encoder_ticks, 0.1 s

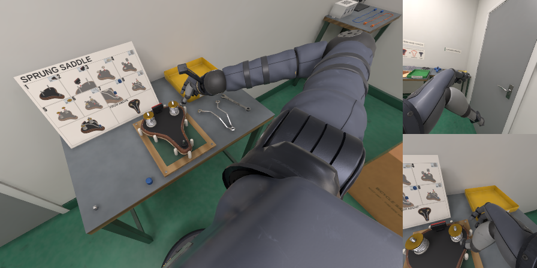R joints 2 91 -26 121 24 -45 125, 501 -418 944, 43 34 -83, 65 -76 3, 33, tips 15 14 124, 15 80 126, 6 44 74, -10 40 66, -22 39 60. L joints 30 19 1 142 -23 -99 68, 503 359 1205, 86 7 -50, -17 -89 -42, 96, tips 15 12 123, 21 -106 124, 4 -106 125, -13 -107 122, -28 -104 102. Torso joints 714. Base. Head -50 53. Camera 98 -57 1416, 38 -46 -80, -77 -64 0
2065,3082,1755,3428,2326,1539,3473,33,15,14,124,15,80,126,6,44,74,-10,40,66,-22,39,60,2384,2265,2055,3669,1785,920,2816,96,15,12,123,21,-106,124,4,-106,125,-13,-107,122,-28,-104,102,714,0,0,2048,1479,2657

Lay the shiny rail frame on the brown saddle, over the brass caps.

2061,3101,1748,3422,2328,1574,3469,34,15,13,125,15,80,125,5,44,74,-10,40,66,-21,39,59,2384,2265,2055,3668,1785,920,2816,96,15,12,123,21,-106,124,4,-106,125,-13,-107,122,-28,-104,102,714,0,0,2048,1481,2657
